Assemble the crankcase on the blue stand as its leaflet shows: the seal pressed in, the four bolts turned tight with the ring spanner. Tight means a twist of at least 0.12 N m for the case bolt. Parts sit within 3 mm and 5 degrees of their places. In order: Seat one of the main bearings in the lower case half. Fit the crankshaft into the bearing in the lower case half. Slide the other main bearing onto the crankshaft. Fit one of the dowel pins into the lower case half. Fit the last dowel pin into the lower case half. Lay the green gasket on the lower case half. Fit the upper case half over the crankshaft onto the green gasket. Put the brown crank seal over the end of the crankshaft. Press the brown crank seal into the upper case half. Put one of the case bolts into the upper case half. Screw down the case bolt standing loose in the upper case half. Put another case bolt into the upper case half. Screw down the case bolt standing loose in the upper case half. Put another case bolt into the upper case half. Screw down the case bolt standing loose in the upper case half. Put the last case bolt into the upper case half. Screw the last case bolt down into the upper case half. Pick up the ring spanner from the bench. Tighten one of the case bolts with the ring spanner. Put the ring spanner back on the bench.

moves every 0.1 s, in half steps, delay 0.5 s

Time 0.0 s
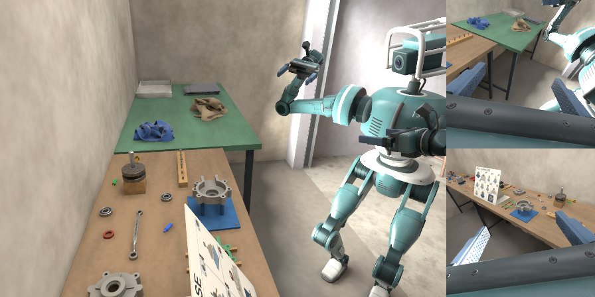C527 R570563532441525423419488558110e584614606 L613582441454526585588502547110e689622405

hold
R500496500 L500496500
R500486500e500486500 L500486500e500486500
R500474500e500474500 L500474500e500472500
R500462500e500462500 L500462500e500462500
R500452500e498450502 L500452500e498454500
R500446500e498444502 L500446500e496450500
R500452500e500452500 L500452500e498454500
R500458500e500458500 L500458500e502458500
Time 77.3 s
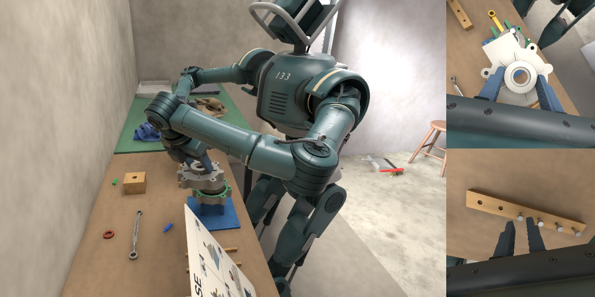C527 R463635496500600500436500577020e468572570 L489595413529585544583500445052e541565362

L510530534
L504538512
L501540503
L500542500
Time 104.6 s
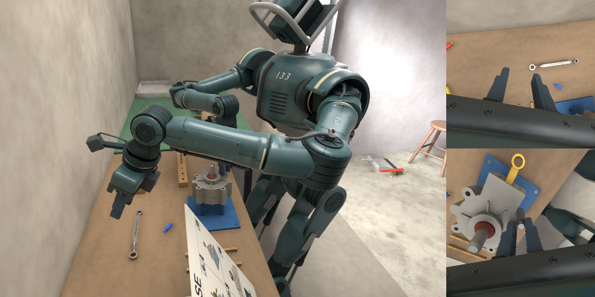C527 R505619445500600500561500580016e465574508 L449597372459591508518499598037e545560360

R500500500500388500500
R500500500500390500500
R500500500500390500500
R500500500500390500500
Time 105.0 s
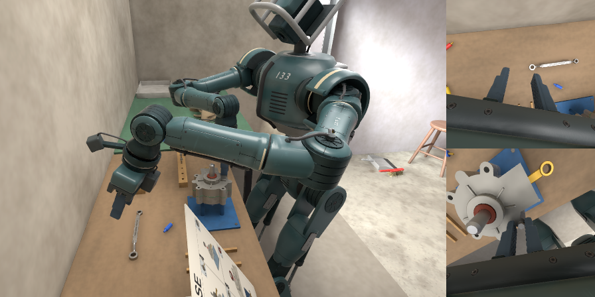C527 R505619445500600500505500600016e465572508 L449597372459591508518499598037e545560360

R500500500498390499500
R500500500499390497500
R500500500500388500500
R500500500500388500500
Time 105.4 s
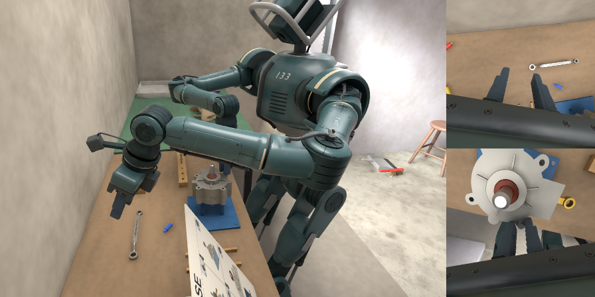C527 R505619445500600500431500573016e464569508 L449597372459591508518499598037e545560360

R500500500500390500500
R500500500500390500500
R500500500498390499500
R500500500498388499500
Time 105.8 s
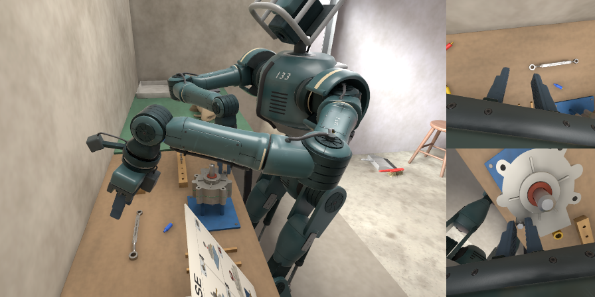C527 R505619445500600500400500501016e464567508 L449597372459591508518499598037e545560360

R500500500500388500500
R500500500500390500500
R500500500500390500500
R500500500500390500500
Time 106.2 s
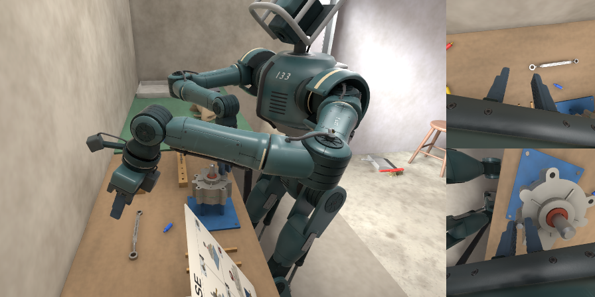C527 R505619445500600500430500429016e464565508 L449597372459591508518499598037e545560360

R500500500500388500500
R500500500500388500500
R500500500500390500500
R500500500501390498500
